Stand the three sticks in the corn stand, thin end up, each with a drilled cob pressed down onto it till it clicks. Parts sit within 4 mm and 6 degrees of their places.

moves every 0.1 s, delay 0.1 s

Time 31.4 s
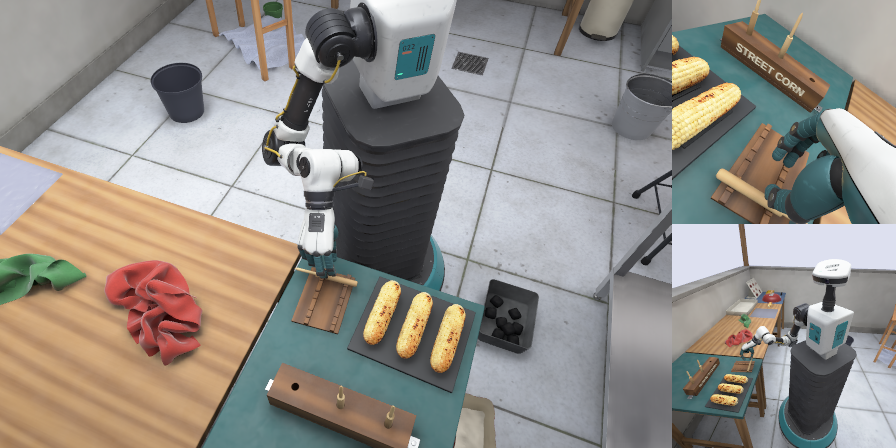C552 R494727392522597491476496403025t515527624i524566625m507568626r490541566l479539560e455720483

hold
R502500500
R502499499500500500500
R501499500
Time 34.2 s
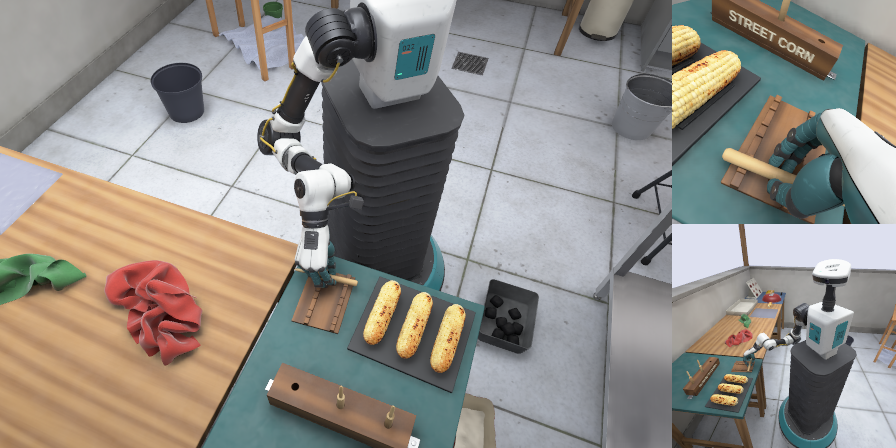C552 R494742392528596492471500404009t515533624i524557625m506557625r491541558l479540553e459722491

R501487498499499501500r499501498l500501498
R500475494499498503500
R499467482496493510500
R497466471493487518500
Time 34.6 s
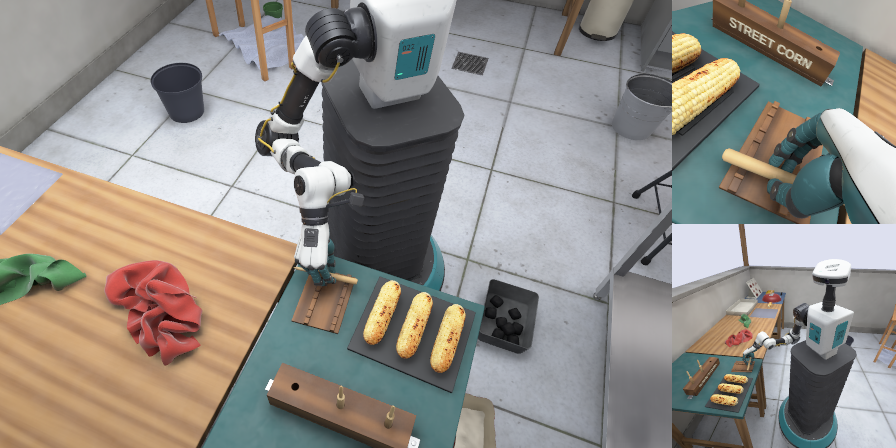C552 R493736391525596491474498404009t515533624i524557625m506557625r490542556l478541551e458722485

R496470464491484523500
R496475462490483524500
R495479461490483525500
R494480460490483525500
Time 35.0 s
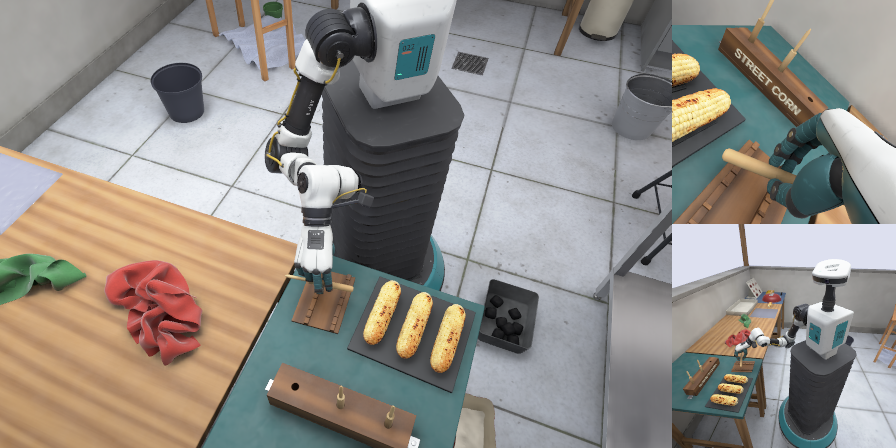C552 R490725375497598481500481402009t515533624i524557625m506557625r490542556l478541551e469724470

R493483460490483525500
R493485460489482525500
R493487461489482525500
R493488461489482525500
